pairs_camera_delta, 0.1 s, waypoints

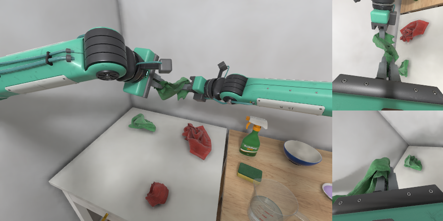R 63 -89 621, -69 -12 72, 67 26 69, 4. L -21 -83 475, 43 9 90, -28 96 4, 5. Base. Head 12 32. Camera 1404, 0 -85 -53

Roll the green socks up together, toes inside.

R: position x=+6 y=-3 z=+6 rotation rx=-7.0 ry=-3.2 rz=+8.1 grip=+1 | L: position x=+11 y=+22 z=+15 rotation rx=+0.2 ry=-0.5 rz=-0.3 grip=-1 | base forward=+0 left=+0 turn_left=+0.0 | head pan=+0.0 tilt=+0.8
